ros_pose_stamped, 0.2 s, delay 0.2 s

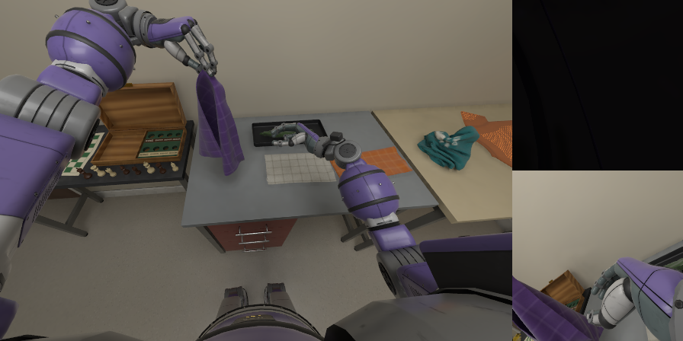R 482 -106 1022, 9 96 -26, 100 -9 0, 26, tips 15 26 124, 24 67 125, 6 67 125, -10 40 66. L 504 66 1232, -21 -63 -75, 25 71 -66, 0, tips 16 -39 125, 22 -49 125, 6 -48 125, -11 -43 56. Base. Head -5 55. Camera 72 -6 1425, 57 -5 -82, -9 -100 0
right_pose: {position: {x: 0.4818, y: -0.1063, z: 1.0221}, orientation: {x: -0.587, y: -0.533, z: -0.451, w: 0.410}}
right_gripper: {position: 0.0264}
right_thumb: {thumb_x: 0.0153, thumb_y: 0.0260, thumb_z: 0.1241}
right_index: {index_x: 0.0235, index_y: 0.0673, index_z: 0.1255}
right_middle: {middle_x: 0.0064, middle_y: 0.0674, middle_z: 0.1250}
right_ring: {ring_x: -0.0098, ring_y: 0.0399, ring_z: 0.0662}
left_pose: {position: {x: 0.5036, y: 0.0663, z: 1.2322}, orientation: {x: -0.155, y: -0.923, z: 0.349, w: 0.057}}
left_gripper: {position: 0.0000}
left_thumb: {thumb_x: 0.0162, thumb_y: -0.0389, thumb_z: 0.1248}
left_index: {index_x: 0.0225, index_y: -0.0492, index_z: 0.1253}
left_middle: {middle_x: 0.0057, middle_y: -0.0482, middle_z: 0.1254}
left_ring: {ring_x: -0.0107, ring_y: -0.0427, ring_z: 0.0558}
base: {forward: 0.0000, left: 0.0000, turn_left: 0.000}
head: {pan: -0.086, tilt: 0.958}

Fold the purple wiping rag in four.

right_thumb: {thumb_x: 0.0154, thumb_y: 0.0261, thumb_z: 0.1241}
right_index: {index_x: 0.0233, index_y: 0.0677, index_z: 0.1255}
right_middle: {middle_x: 0.0065, middle_y: 0.0680, middle_z: 0.1251}
right_ring: {ring_x: -0.0098, ring_y: 0.0404, ring_z: 0.0655}
left_pose: {position: {x: 0.5036, y: 0.0663, z: 1.2323}, orientation: {x: -0.155, y: -0.923, z: 0.349, w: 0.057}}
left_thumb: {thumb_x: 0.0181, thumb_y: -0.0695, thumb_z: 0.1103}
left_index: {index_x: 0.0192, index_y: -0.0339, index_z: 0.1186}
left_middle: {middle_x: 0.0045, middle_y: -0.0338, middle_z: 0.1165}
left_ring: {ring_x: -0.0108, ring_y: -0.0427, ring_z: 0.0557}
base: {forward: 0.0000, left: -0.0002, turn_left: 0.000}
